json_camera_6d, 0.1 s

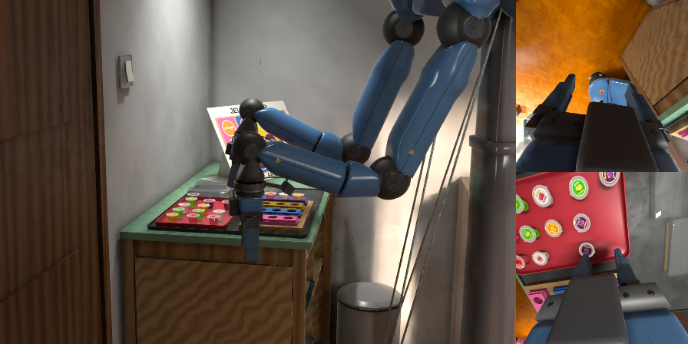R -71 30 2105, -24 94 23, 18 -19 97, 45. L -18 169 1556, 0 98 19, -10 -19 98, 94. Base. Camera 524, 1 -98 -19
{"right": {"position": [-0.071, 0.030, 2.105], "rotation": [-0.955, -0.270, 0.124, 0.179, -0.190, 0.965], "gripper": 0.045}, "left": {"position": [-0.018, 0.169, 1.556], "rotation": [-0.995, 0.015, -0.099, -0.100, -0.192, 0.976], "gripper": 0.094}, "base": [0.000, 0.000, 0.000]}

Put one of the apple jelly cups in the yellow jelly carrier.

{"right": {"position": [-0.125, 0.029, 2.105], "rotation": [-0.953, -0.276, 0.122, 0.178, -0.189, 0.966], "gripper": 0.045}, "left": {"position": [-0.018, 0.168, 1.556], "rotation": [-0.995, 0.014, -0.099, -0.100, -0.193, 0.976], "gripper": 0.094}, "base": [0.000, 0.000, 0.000]}
